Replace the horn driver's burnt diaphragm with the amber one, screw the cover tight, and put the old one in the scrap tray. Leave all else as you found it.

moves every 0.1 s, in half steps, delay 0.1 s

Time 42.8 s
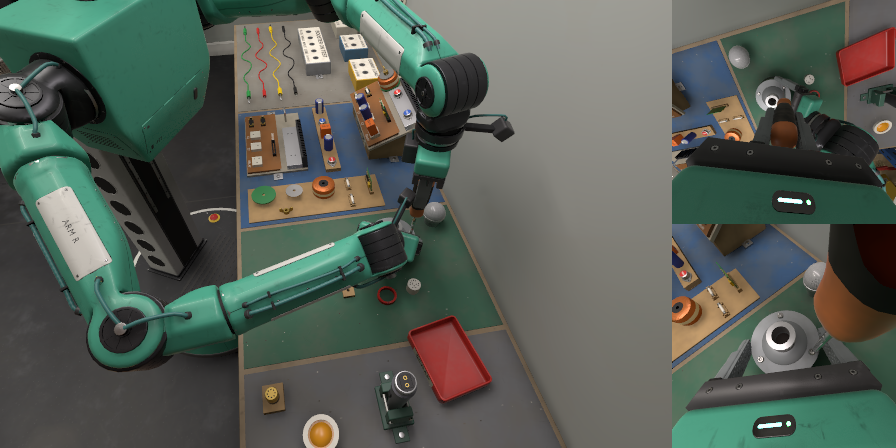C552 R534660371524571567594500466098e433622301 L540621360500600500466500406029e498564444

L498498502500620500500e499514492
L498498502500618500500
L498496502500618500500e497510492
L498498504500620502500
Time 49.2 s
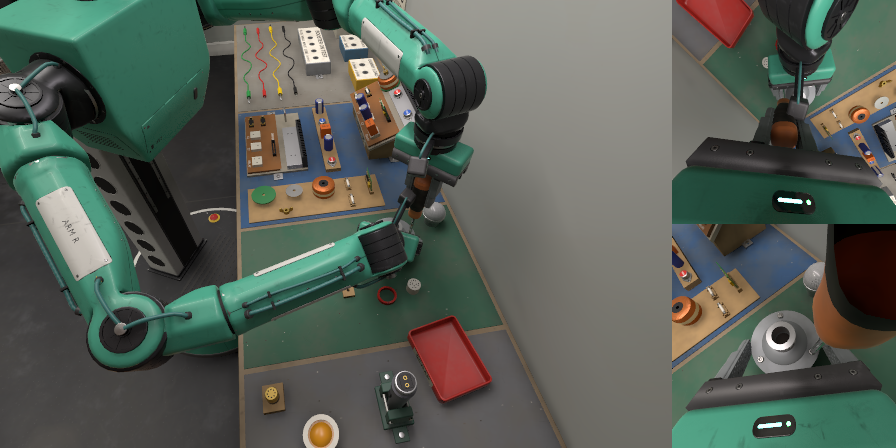C552 R534660371524571567594500466098e433622301 L539621360500600500435500576029e500569445

L498498504500620502500
L498498502500620502500
L498498504498620500500e502508496
L498498504498610500500
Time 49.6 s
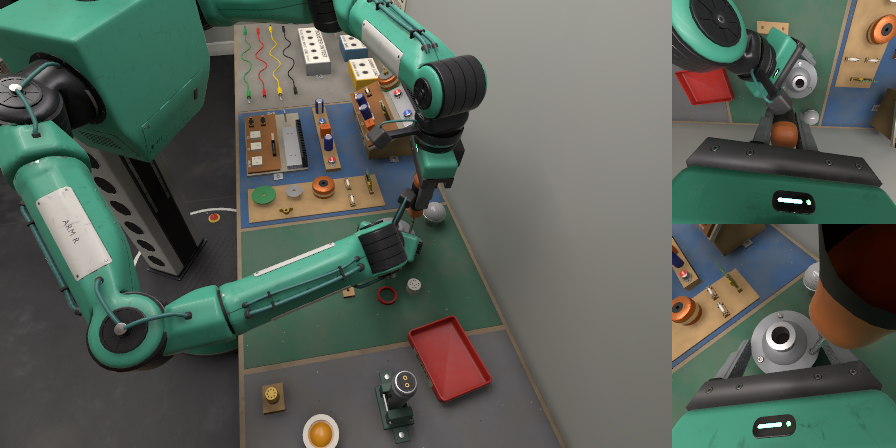C552 R534660371524571567594500466098e433622301 L539621360500600500507500600029e500570445

L498496504500570500500
L496498502500528500500
hold
L498498504
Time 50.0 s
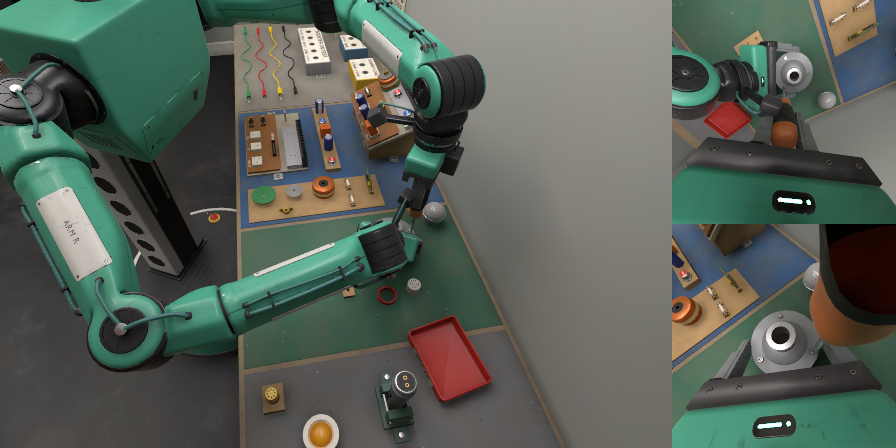C552 R534660371524571567594500466098e433622301 L539621360500600500547500588029e500571446

hold
L498502504
L498506504
L498508504
L498506504500492500500
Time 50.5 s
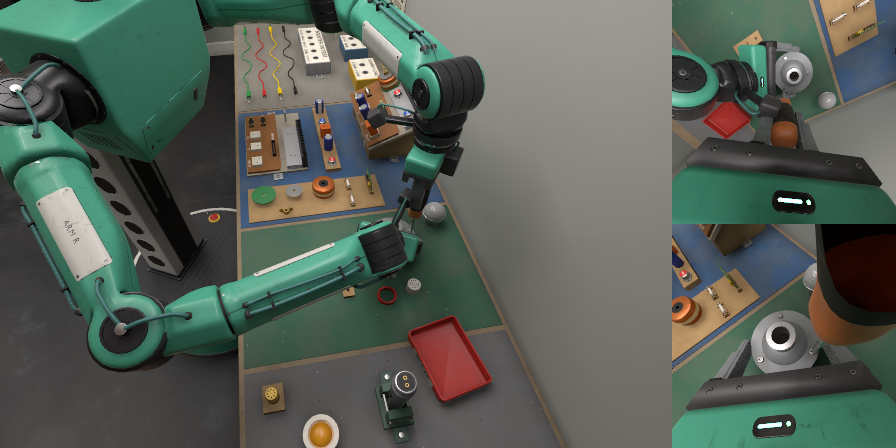C552 R534660371524571567594500466098e433622301 L539622360500600500547500588029e501571446

L498502502500450500500
L498502502500406500500e493498490
L498502502500384500500
L498502502500380500500
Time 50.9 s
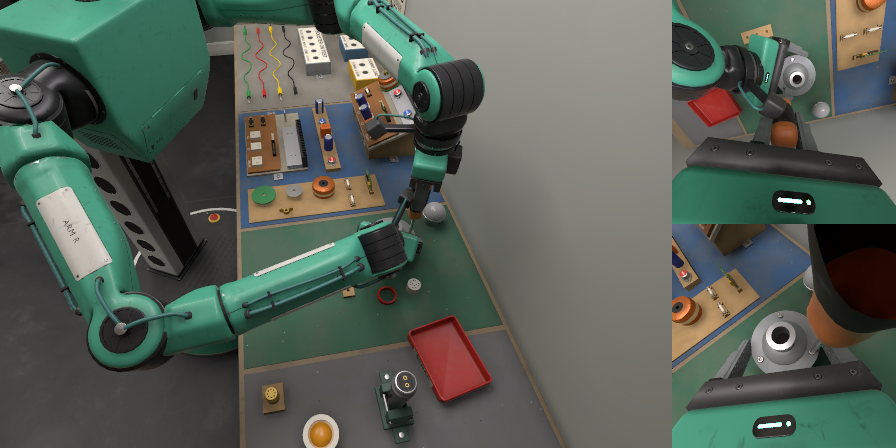C552 R534660371524571567594500466098e433622301 L539623360500600500504500600029e500570446

L498502502500378500500e493500492
L498502502500378500500
L498502502500378498500
L498502502500378498500e494498494
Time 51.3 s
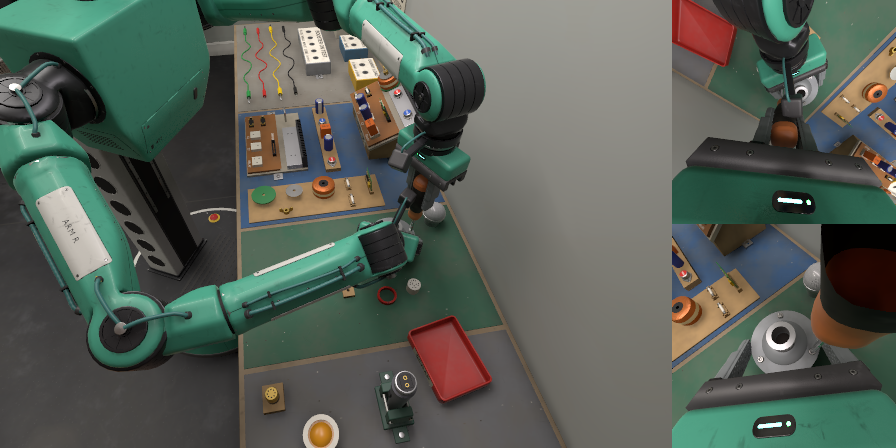C552 R534660371524571567594500466098e433622301 L539623360500600500425500566029e500569445

L500502504498380500500
L500502504498380500500e497500492
L498502504500378500500
L498502502500378498500e493496490
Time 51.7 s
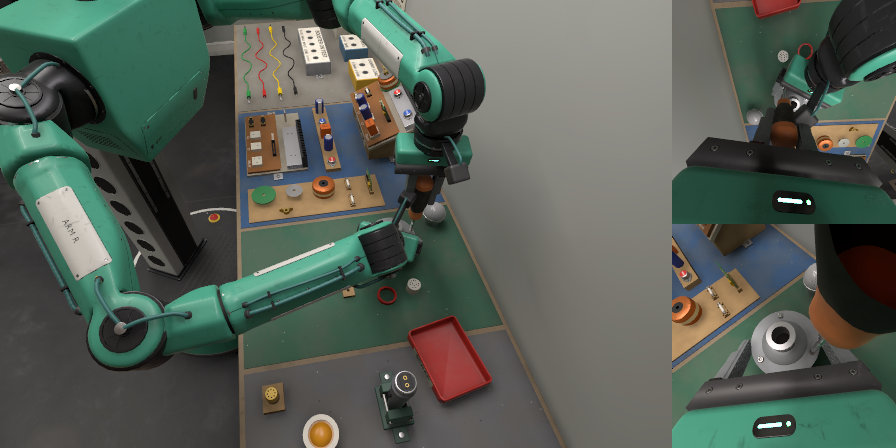C552 R534660371524571567594500466098e433622301 L540623360500600500401500483029e499568445

L498502504500380498500
L498502504498380500500e497498492
L498502504498378500500
L498502504500378500500e493498490
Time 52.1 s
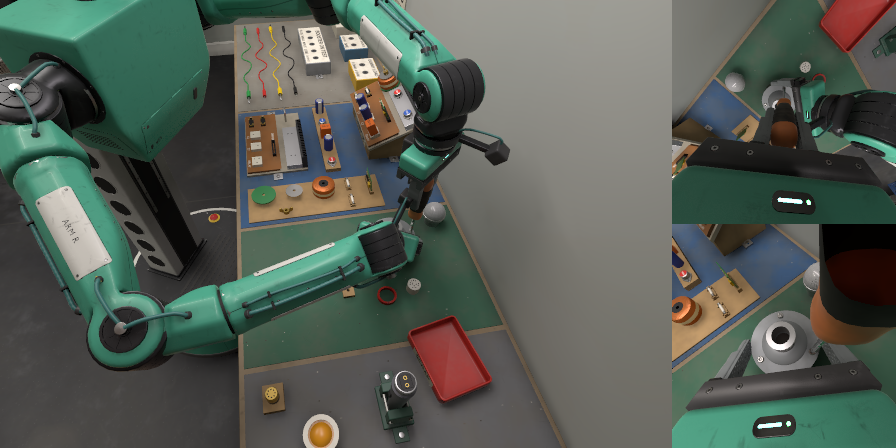C552 R534660371524571567594500466098e433622301 L540623361500600500451500413029e499565445

L498502502500378500500
L498502502500378500500e491496489
L496502504500380498500
L496502504500380498500
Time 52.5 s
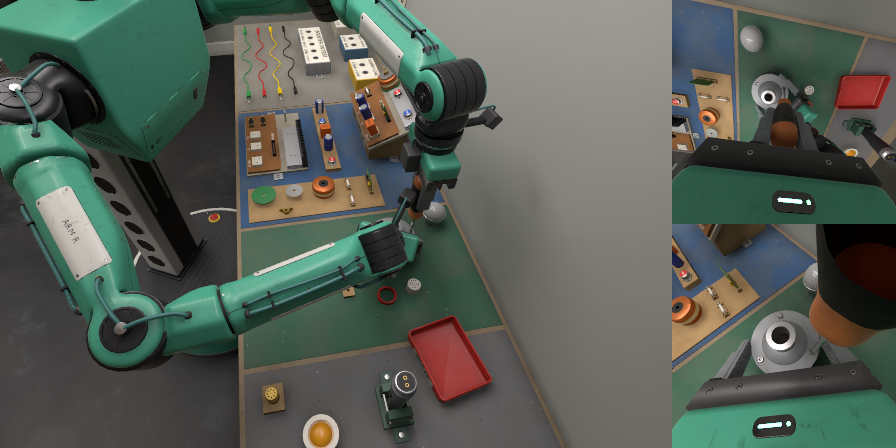C552 R534660371524571567594500466098e433622301 L540623361500600500527500404029e497564444

L496500504500378500500e493498492
L498500502500388500500
L496494502500434500500
L496486502500492500500
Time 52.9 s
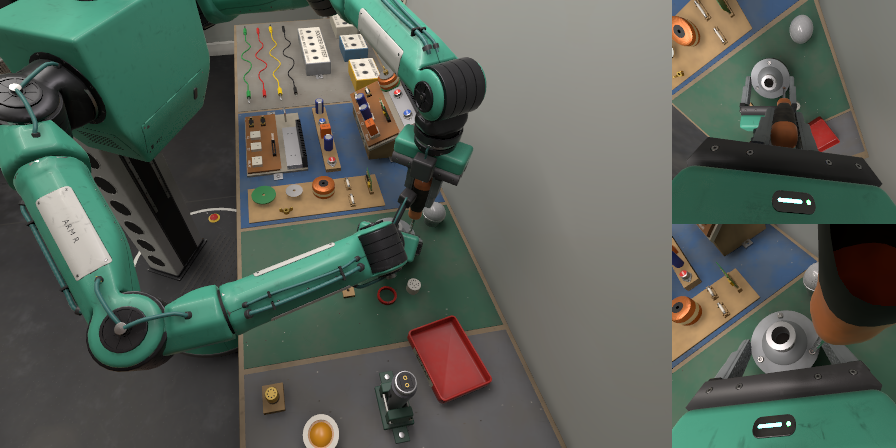C552 R534660371524571567594500466098e433622301 L540622361500600500591500458029e497561444

L498486504498552500500
L500492504500596500500e502514494
L500498504500616500500e501514490
L498498502500618502500
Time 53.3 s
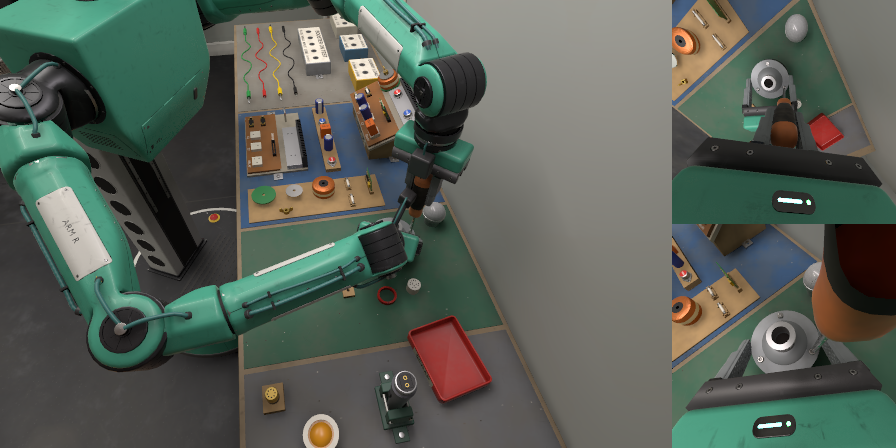C552 R534660371524571567594500466098e433622301 L540621361500600500568500427029e497562444

L498498504500618502500
L498498504500620502500e500516496
L498498502500620500500
L498496502500620500500
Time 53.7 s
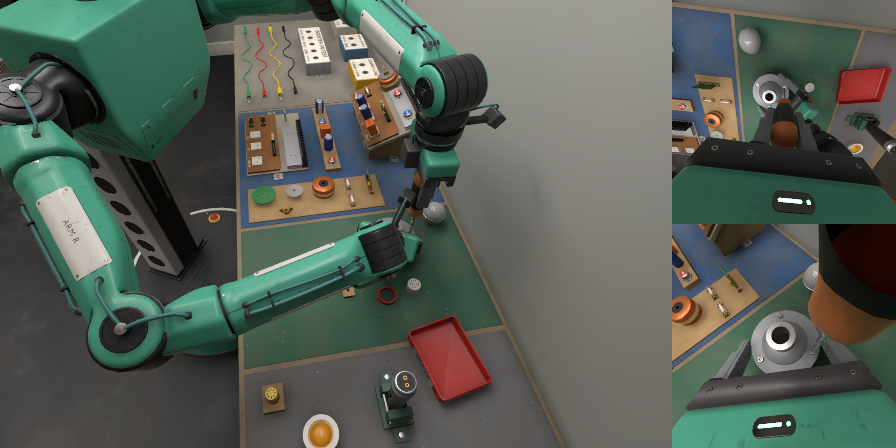C552 R534660371524571567594500466098e433622301 L540621361500600500487500401029e498564445

L498498502500618500500e502516494
L500498504500618502500
L498498504500620502500e498512494
L498498504500620500500
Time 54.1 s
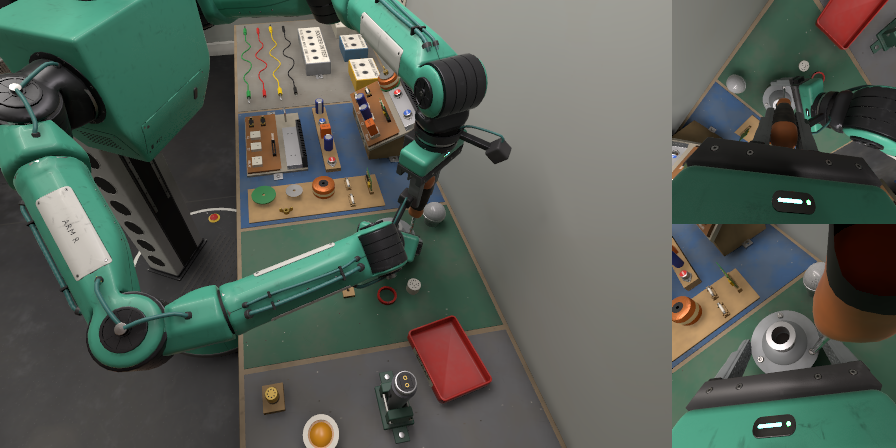C552 R534660371524571567594500466098e433622301 L540621360500600500422500437029e499566445

L498498502498620500500
L498498502500620500500e500514494
L498498504500620500500
L496496502500620500500e500510494
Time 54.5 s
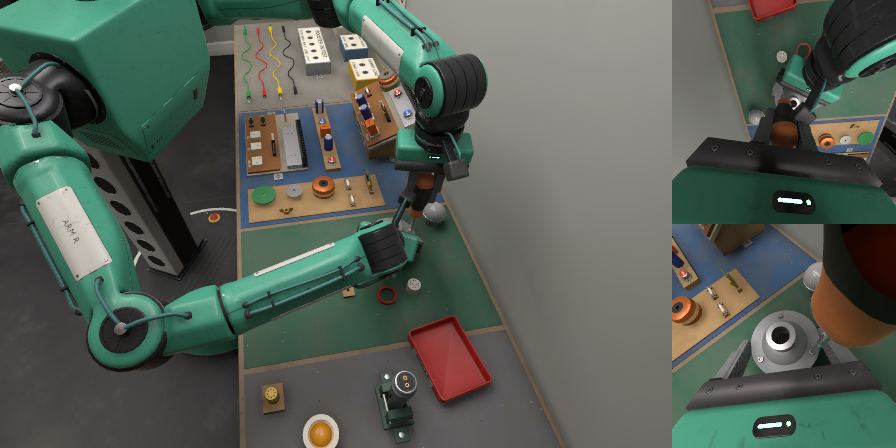C552 R534660371524571567594500466098e433622301 L540621360500600500402500520029e499568445

L496498504500620502500
L496498504500620500500e499508492
L498500504500618500500
L498498502500618500500
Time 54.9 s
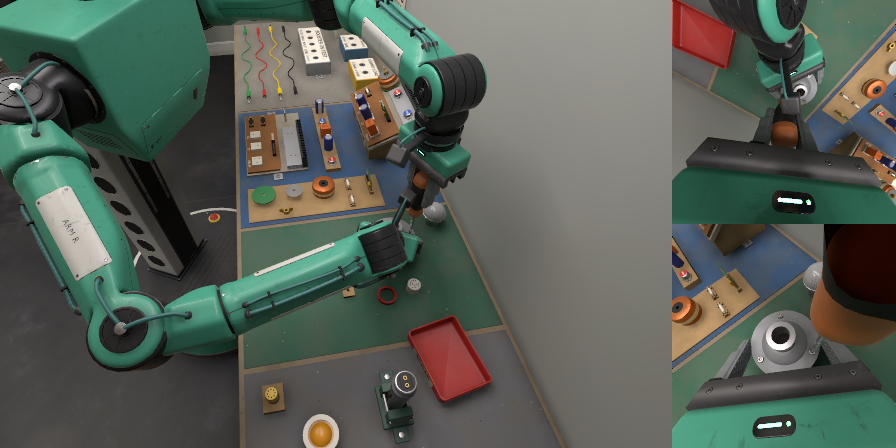C552 R534660371524571567594500466098e433622301 L539621360500600500453500588029e500569446

L498498504500620502500e498508494
L496498504500612502500
L498496504498572500500
hold
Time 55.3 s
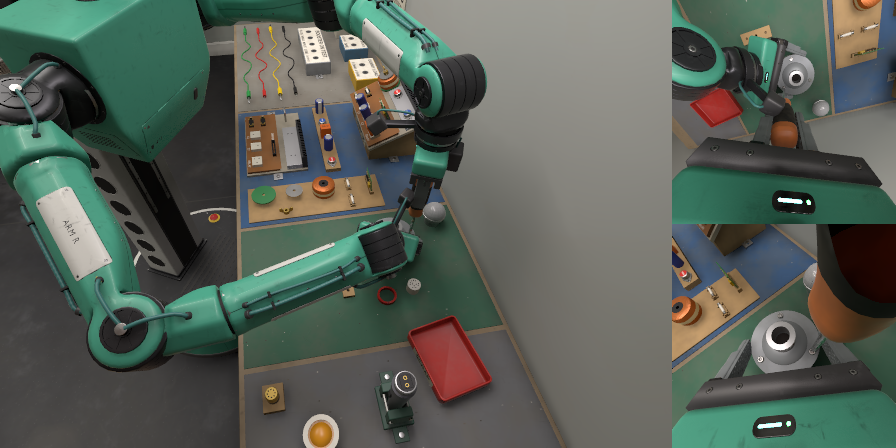C552 R534660371524571567594500466098e433622301 L539621360500600500536500593029e500570446

L498498504500504500500
hold
hold
L498502502
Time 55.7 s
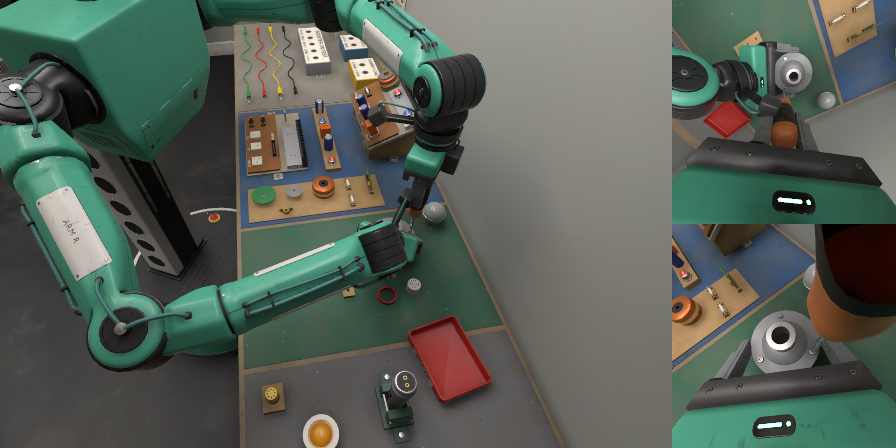C552 R534660371524571567594500466098e433622301 L539621360500600500547500588029e501570446

L498506502
L498506504
L498504504500492500500
L498502502500452500500
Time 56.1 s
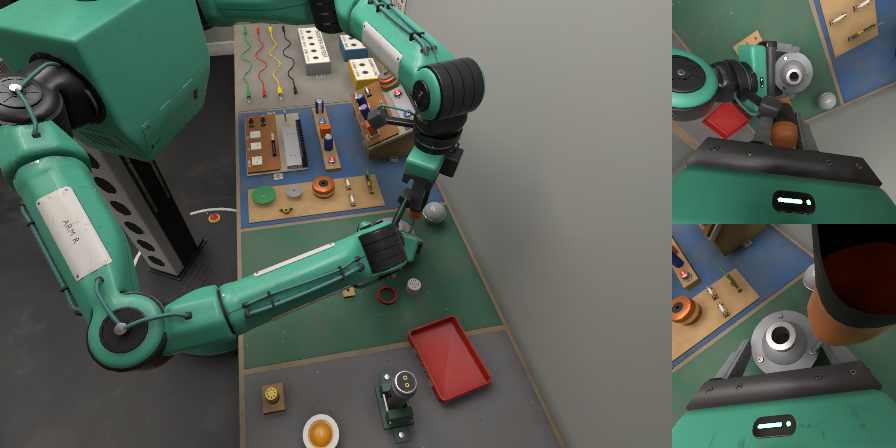C552 R534660371524571567594500466098e433622301 L539622360500600500547500588029e501571446

L498500502500408500500e493500488
L498500502500384500500
L498500502500380500500
L498500502500378500500e493500492
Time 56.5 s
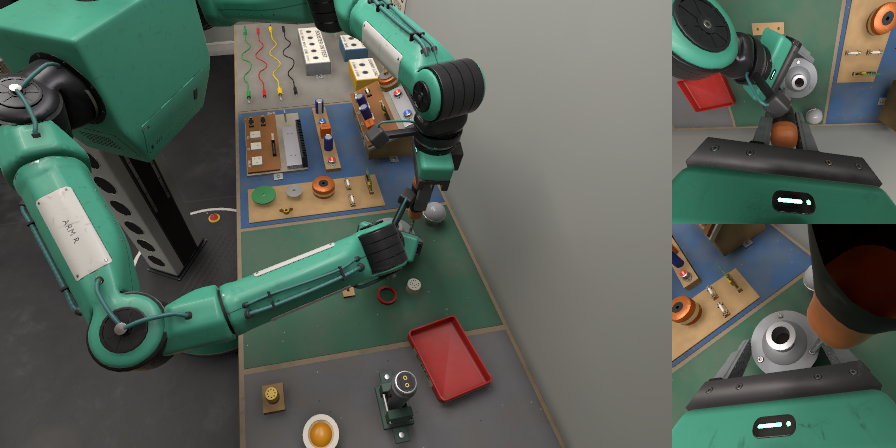C552 R534660371524571567594500466098e433622301 L539622360500600500492500600029e500570446

L498500502500378500500
L498500502500380500500e493498492
L498500504500380500500
L498500504498378500500e496494494
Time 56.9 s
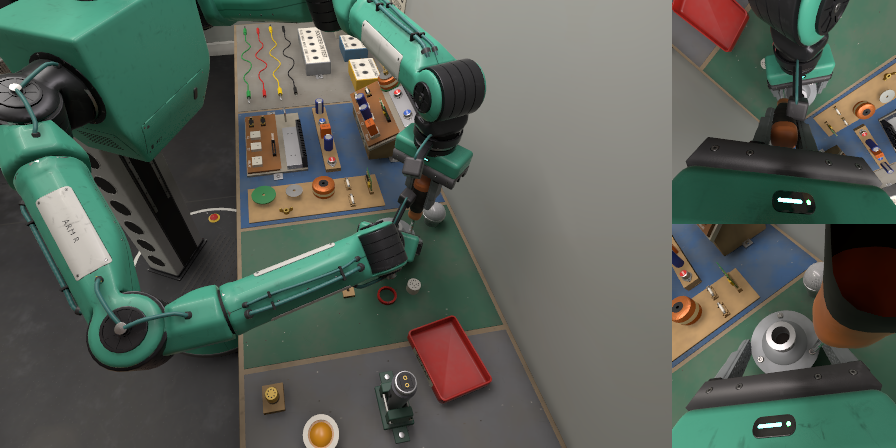C552 R534660371524571567594500466098e433622301 L539622360500600501418500557029e500569445

L498500504498378500500
L498500502500380500500
L498500502500380500500e495502488
L498500504500378500500
